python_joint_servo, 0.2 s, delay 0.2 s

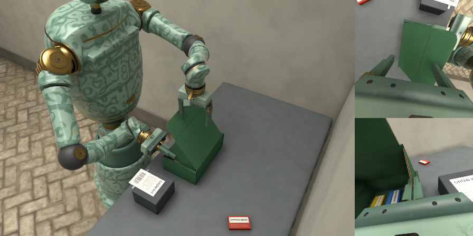R joints 50 37 -103 115 -5 -108 141, 458 -140 893, 98 -3 -21, -3 -100 0, 2. L joints 82 -3 -66 70 118 -136 26, 499 -47 1035, 0 0 -100, -100 4 0, 98. Torso joints 354. Base. Camera 855 -723 1744, -39 62 -68, 86 51 -3
right.servo_j([0.879, 0.639, -1.790, 2.010, -0.091, -1.886, 2.452])
right.gripper.move(0.002)
left.servo_j([1.430, -0.052, -1.156, 1.222, 2.067, -2.375, 0.447])
left.gripper.move(0.098)
torso.move(0.354)
base.move(0.000, 0.000, 0.000)

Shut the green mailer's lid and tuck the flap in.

right.servo_j([0.880, 0.640, -1.788, 2.014, -0.087, -1.883, 2.452])
right.gripper.move(0.000)
left.servo_j([1.331, -0.010, -1.196, 1.358, 1.994, -2.326, 0.493])
